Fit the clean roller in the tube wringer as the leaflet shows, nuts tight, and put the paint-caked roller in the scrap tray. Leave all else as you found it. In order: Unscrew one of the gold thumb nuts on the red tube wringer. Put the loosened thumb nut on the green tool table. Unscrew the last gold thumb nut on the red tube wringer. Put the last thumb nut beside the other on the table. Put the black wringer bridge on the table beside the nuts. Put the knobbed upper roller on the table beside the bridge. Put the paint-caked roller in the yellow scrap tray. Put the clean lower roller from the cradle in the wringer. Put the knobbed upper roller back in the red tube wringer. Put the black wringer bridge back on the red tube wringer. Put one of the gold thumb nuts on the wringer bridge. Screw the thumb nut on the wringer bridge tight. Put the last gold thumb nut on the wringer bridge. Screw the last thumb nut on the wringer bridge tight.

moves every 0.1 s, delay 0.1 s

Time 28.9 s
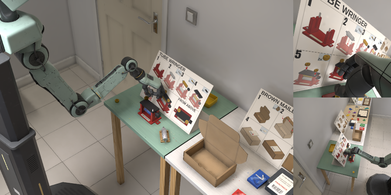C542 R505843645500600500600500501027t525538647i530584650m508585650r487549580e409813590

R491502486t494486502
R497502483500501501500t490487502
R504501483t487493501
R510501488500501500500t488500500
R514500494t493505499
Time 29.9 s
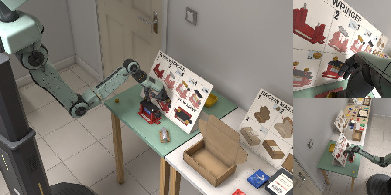C542 R510843640500600499600500497037t510529648i530584650m508585650r487549580e412812590

R487501513501502500500t511500501
R483502507t510494501
R482502500499502500500t506489502
R485502493t501486503
R489503487500501501500t496485503
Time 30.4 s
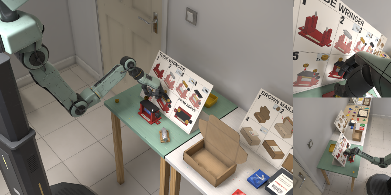C542 R504843644501600500600499494029t528536647i530584650m508585650r487549580e409813590

R496503484500501501500t493487502
R502502483t490493501
R509501487500501500500t489500500
R514500492500502500500t491506499
R515500500t494510499
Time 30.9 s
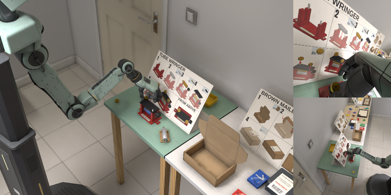C542 R504843637500600500600500492050t518516650i530584650m508585650r487549580e408813588

R514500506500501500500t499512499
R510499511500501500500t504512499
R504499515500502499500t508511499
R495500516t510507500
R488501513500502500500t511501501
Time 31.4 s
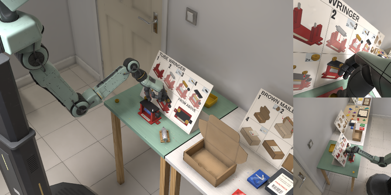C542 R510843641500600500599500489031t513534647i530584650m508585650r487549580e412811592

R484502507t509495502
R483503501500502500500t506490502
R485503494t502486502
R488503488500501501500t497484503
R494502484499501501500t493485502
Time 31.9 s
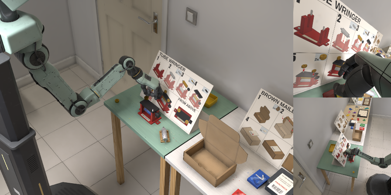C542 R503843643501600501599499487031t530534647i530584650m508585650r487549580e408813590

R501501483499501500500t489490501
R507501486500501500500t488498500
R513501490500502500500t489505499
R516501498t493510499
R515500505500501500500t498513499
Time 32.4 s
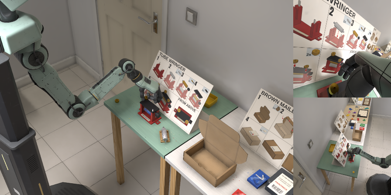C542 R506843636500600500599500484050t515516649i530584650m508585650r487549580e410813589

R511499511500501500500t503513499
R505500514t507511500
R496501515500502500500t509505500
R488501513t508500501
R484501508500502500500t506495501
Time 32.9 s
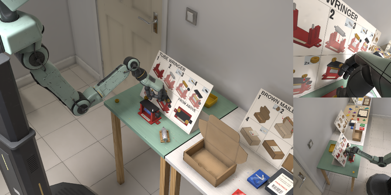C542 R509843642500600500598500482028t518537647i530584650m508585650r487549580e413811593

R483502501t503491502
R485502493500501500500t499490502
R489502487499501500500t495489502
R495501485499501500500t493493501
R500502484500501500500t492499500
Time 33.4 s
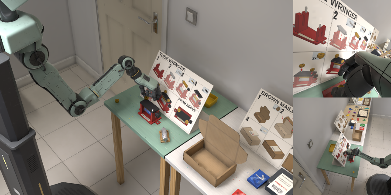C542 R502843641500600500598500480042t525523650i530584650m508585650r487549580e408813590

R507501486500502500500t493504499
R513501491t496507499
R516501498500501500500t500508499
R516500505500501500500t503507500
R511500511500501500500t505505500
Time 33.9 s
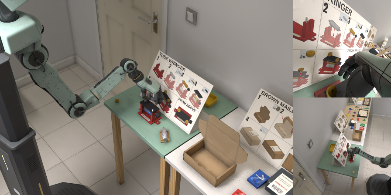C542 R508843636500600500597500478039t514526648i530584650m508585650r487549580e412812591

R504500514500502500500t506503500
R496500515t505499500
R489501513t504497500
R484501508500502500500t502494501
R482501502t499492501
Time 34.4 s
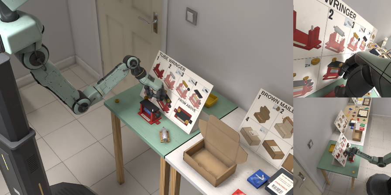C542 R507843643500600500597500475031t523534648i530584650m508585650r487549580e412811594

R484501494500501500500t496492501
R487501490500502500500t495494501
R489501492499508500500t493499500
R490501498499515500500
R492500502500518500500t498503500
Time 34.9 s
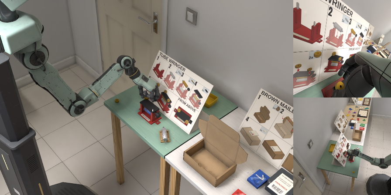C542 R500843640501600500594499466041t519524649i530584650m508585650r487549580e408812593

R495500503500517501500t501503500
R498500501500511501500
hold
hold
hold
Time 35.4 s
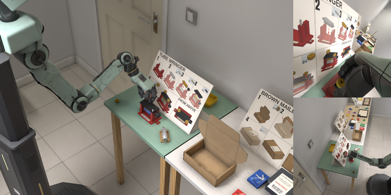C542 R498843641500600500585500447038t519527649i530584650m508585650r487549580e410811596

Rt500503500i500498500m500498500
R500500501t500506500i500495500m500495500
hold
Rt500506500i500495500m500495500
Rt500505500i500495500m500495500
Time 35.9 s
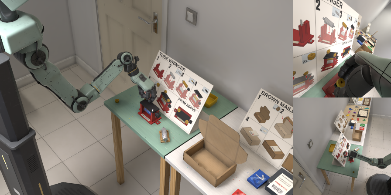C542 R498843641500600500585500448030t519532649i530580650m508581650r487549580e410810597

Rt500505500i500495500m500495500
Rt500500499i500495500m500495500
Ri500495500m500495500
Ri500495500m500495500
Ri500494500m500500499
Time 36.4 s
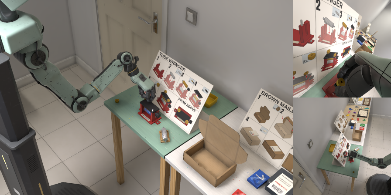C542 R498843641500600500585500448020t519533649i531573650m508573650r487549580e410810597

Rt501505499i500499499m500499499
Rt501513497i499497498m499496498r500500497
R499500500500497500500t502515497i499496498m499494498r500500496
R500500500500483500500t501512497
R500500500500468500500i499493498m500494498r500500497
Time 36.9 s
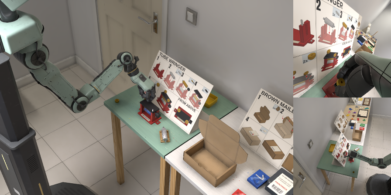C542 R498843642500600500588500452017t520536648i531572650m508573650r487549577e409812594

R500499499500463500500t501512497m500493498r500500497
R500500499500464499500t501514496i499492497m500492497r500500497
R500500499501465499500t501516496i498491497r500501497
R500500499501465500500r500501497
R501500499501466500500r500501497
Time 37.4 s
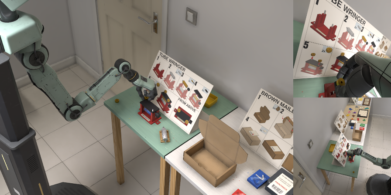C542 R498843641500600500598500518016t520536648i531571650m508572650r487549572e404815584

R500500499501466500500r500501497
R500500499500466500500
R501500499500466500500r500501498
R501500499501465500500
R501500499501464500500
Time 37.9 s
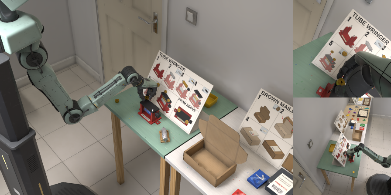C542 R498843642500600499567500574016t519536648i530572650m508572650r486551568e409814581

R501500499500466501500
R501499499500473501500
R501498499500479501500
R501498499500481500500
R501498499500482500500
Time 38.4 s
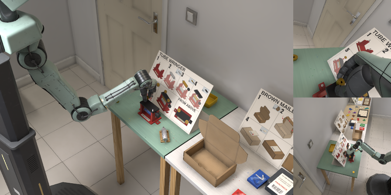C542 R498843641500600500521500598016t520536648i530572650m508572650r486551568e420810582

R501498499500482501500
R501497499500482501500
R501496499500483501500
R501494499500485500500
R501493499500489500500
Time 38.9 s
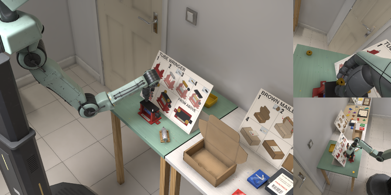C542 R498842641500600500487500599016t520536648i530572650m508572650r486551568e429805584

R500490500500493501500
R497487501500498501500
R494485501500503500500
R486491502499509500500
R479497504499513500500
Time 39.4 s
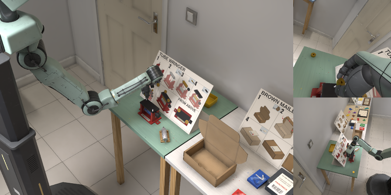C542 R497836642500600500483500599016t519536648i530571650m508572650r486551568e428806585

R475501505500515500500
R473501505500517500500
R471500505500517500500
R471500505501517500500
R472500505500518500500
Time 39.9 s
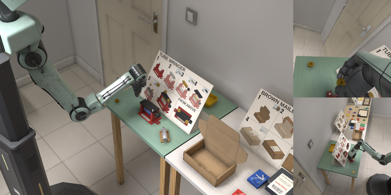C542 R482835644501600500513500599016t519536648i530571650m508572650r486551568e409814581

R471500506500518501500
R471502506500517500500
R474509505500516500500
R481526503500511500500t500516495i499492497m500492496r500501499
R489541502500506500500
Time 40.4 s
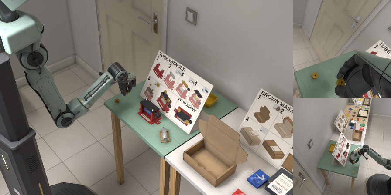C542 R467838647500600500544500590016t519536648i530571650m508572650r486551568e391819575

R495545501500503500500
R499542500
R500535499
R500527500
R500520500
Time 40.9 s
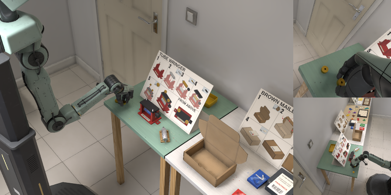C542 R465859647500600499548501588016t518536648i531571649m508572649r486552567e386819571

R500514500
R500507500
hold
Rt503516496m499491496
hold
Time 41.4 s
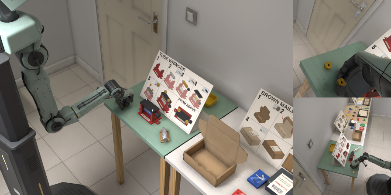C542 R465865647500600500548500588016t518536648i531571649m508572649r486552567e385819571

Rt502511498i499495499m500494498
Rt500503500i500499500m500499500
R500500500t500499500i500501500m500501500
hold
R500500499t500499499i500501499m500501499
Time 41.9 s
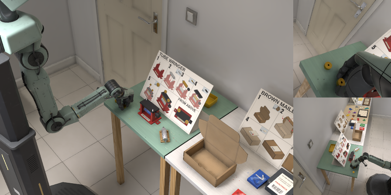C542 R465865647500600500548500588019t518535649i531572650m508574650r486552567e385819571

R500499499t500499500
R500496500t500496500i500504500m501504500
R500489500t501492500i500510500m500509500r500498504
R500481500t501490500i500513500m500512500r500497507
R501472500t501489500i500513500m500512500r500497508
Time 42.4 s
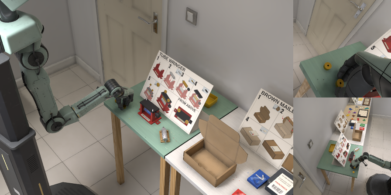C542 R465862647500600500548500588031t518529648i531579649m508580649r487551569e385819571

R501465500t501489501i500512501m500511501r500498507
R500458500t501489501i500512501m500511501r500500506
R504455498500501501500t500493500m500508500r500500504
R518462492500505501500t500497500
R532474485500509501500
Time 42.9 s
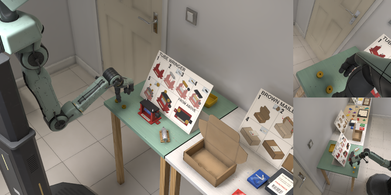C542 R467840646501600500549499587063t519514649i531597650m508597650r487548579e392818575

R542487480500511500500
R546496477500512500500
R546500477499513500500
R544500478499512500500
R540500480500511499500
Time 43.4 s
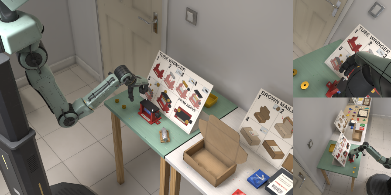C542 R490836635499600500567500574064t519514649i531597650m508597650r487548579e405816578

R533500483500509499500
R524503488499507499500
R515504493499505499500
R506503497
hold
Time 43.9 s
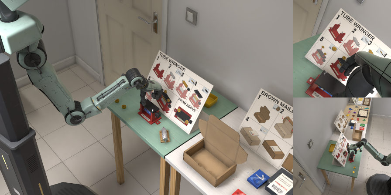C542 R504837628499600500576500565064t519514649i531597650m508597650r487548579e410814578

R500500500
hold
R499503501
R497510504
R496515506
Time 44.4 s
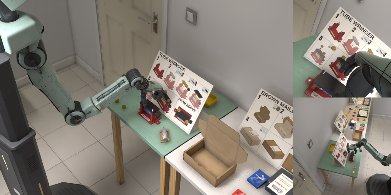C542 R504839629500600500576500564064t519514649i531597650m508597650r487548579e409815578

R496517505
R498516503
R499515501
R499513500
R499507500
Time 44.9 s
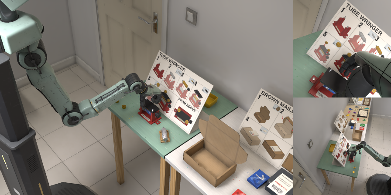C542 R503847630500600500576500564064t519514649i531597650m508597650r487548579e406816578

R500502500
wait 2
Rt500504500i500497500m500498501
Rt500506500i500495500m500495501
Ri500495500m500495500
Rt500505500i500494500m500494500
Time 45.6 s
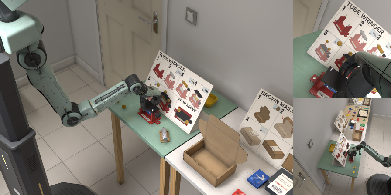C542 R503848630500600500576500564055t519519649i531593650m508593650r487548579e406816578

Rt500504500i500494500m500494500
Rt500504500i500494500m500494500
Rt500504500i500494500m500494500
Rt500502499i500498499m500498499
Rt501508498i499496499m500497498r500500499
Rt501515498i499494499m499495498r500500496
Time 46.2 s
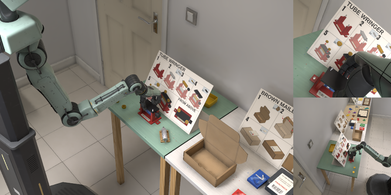C542 R503848630500600500576500564047t519521649i531587650m508587650r487548579e406816578

R500497500t501517497i499493499m499493498
R500489500i499492498m500492498r500500496
R500481500t501516497i499490498r500500497
R498476501r500500497
R493476504r500501497
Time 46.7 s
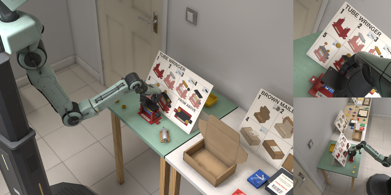C542 R503842630500600500577500564045t520523649i531587650m509587650r487548574e408815578

R483483510
R473490515m499492498r500501497
R464496520
R458499524r500501497
R455500526
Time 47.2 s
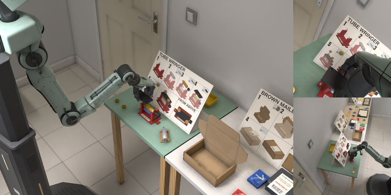C542 R489835638500600500577500564045t519523649i531587650m508587650r487550570e399817578

R454500526
R454501526r500502499
R457506524
R466519519
R477533513
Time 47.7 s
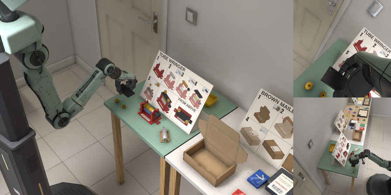C542 R465837651501600499577500564045t519523649i531587650m508587650r486552567e387819575

R489541506
R497542502
R500536500501501500500
R501528499
R501521499
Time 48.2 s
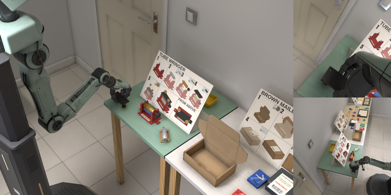C542 R460858654500600500577500564045t519523649i531587650m508587650r486552567e382819570

R500515499
R500507500
hold
hold
Rt500515498i499492499m500493499
R500499500t500507499i500497499m500497499
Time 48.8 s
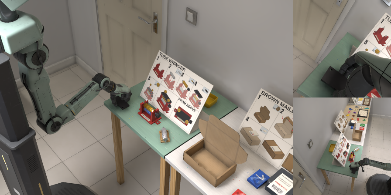C542 R460863654500600500577500564045t519523649i531587650m508587650r486552567e381819569

R500498500t500499500i500501500m500500499
Rm500501500
R501498500i500501500m500501500
Rt501500500i500501500m500501500
R500498500t500498500i500502500m500502500
